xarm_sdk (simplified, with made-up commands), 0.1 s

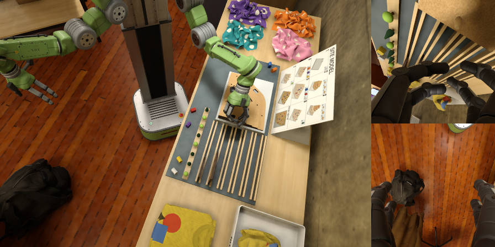R 268 -549 222, 0 0 -100, 54 84 0, 126, tips 18 -74 147, 18 74 147, -18 74 147, -18 -74 147. L 588 239 132, 46 -31 -83, 21 95 -24, 17, tips 18 47 135, 18 14 126, -18 13 126, -18 32 147. Base. Camera 943 -100 1028, -41 14 -90, 29 96 1
right.set_servo_cartesian([267.7, -549.4, 222.1, -179.8, -0.1, 147.5])
right.set_gripper_position(850)
right.move_thumb(18.4, -73.8, 146.7)
right.move_index(18.4, 73.6, 146.7)
right.move_middle(-18.4, 73.6, 146.7)
right.move_ring(-18.4, -73.6, 146.7)
left.set_servo_cartesian([587.9, 239.4, 132.3, -164.0, 30.4, 175.7])
left.set_gripper_position(116)
left.move_thumb(18.4, 46.9, 134.6)
left.move_index(18.4, 13.6, 125.8)
left.move_middle(-18.4, 12.9, 126.2)
left.move_ring(-18.4, 32.5, 146.9)
base.move(0.0, 0.0, 0.0)

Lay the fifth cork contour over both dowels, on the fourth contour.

right.set_servo_cartesian([267.8, -549.3, 222.0, -179.9, -0.1, 147.6])
left.set_servo_cartesian([634.5, 186.8, 125.2, -181.5, 37.8, 164.4])
left.set_gripper_position(117)
left.move_thumb(18.4, 47.5, 134.4)
left.move_index(18.4, 13.2, 125.3)
left.move_middle(-18.4, 13.0, 126.3)
left.move_ring(-18.4, 32.7, 147.0)
